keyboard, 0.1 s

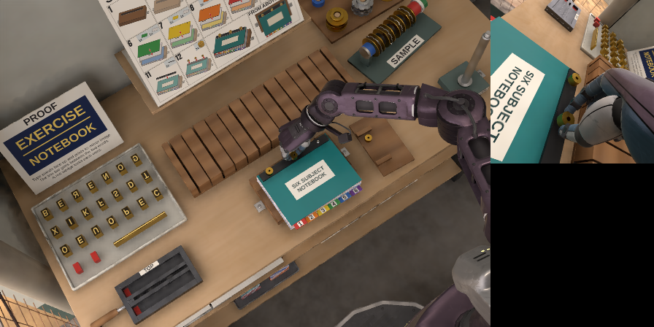R 1 1326 564, -1 100 -1, -92 -2 -39, 3, tips 10 31 105, 15 54 105, 6 37 58, -8 34 53, -18 33 47. Base. Camera 1413, -8 92 38, 100 9 0

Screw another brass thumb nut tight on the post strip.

> x3 thumb -1 -14 5 index -2 13 4
